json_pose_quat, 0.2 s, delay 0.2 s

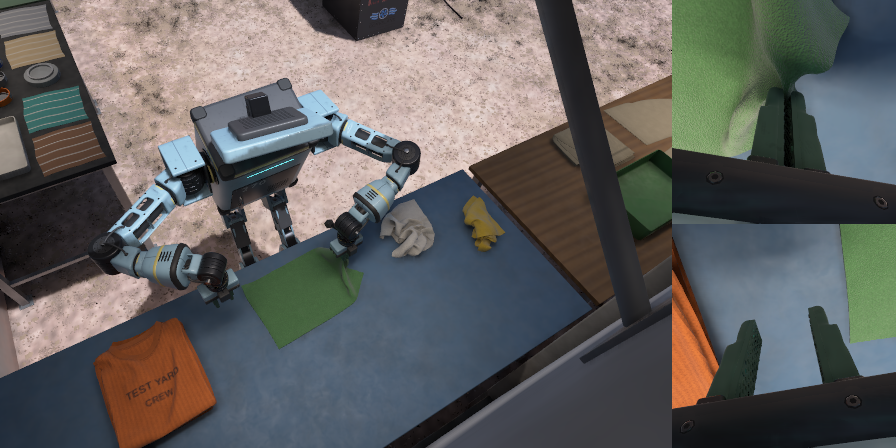R 427 -313 1004, 0 0 -100, -6 100 0, 37. L 429 145 889, 0 2 -100, -7 100 2, 3. Base. Camera 1070 -384 2323, -45 33 -83, 52 85 6
{"right": {"position": [0.427, -0.313, 1.004], "rotation": [0.001, 0.029, -1.000, -0.002], "gripper": 0.037}, "left": {"position": [0.429, 0.145, 0.889], "rotation": [0.001, -0.033, 0.999, 0.010], "gripper": 0.003}, "base": [0.000, 0.000, 0.000]}

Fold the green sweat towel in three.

{"left": {"position": [0.427, 0.179, 0.847], "rotation": [0.002, -0.033, 0.999, -0.041], "gripper": 0.000}}
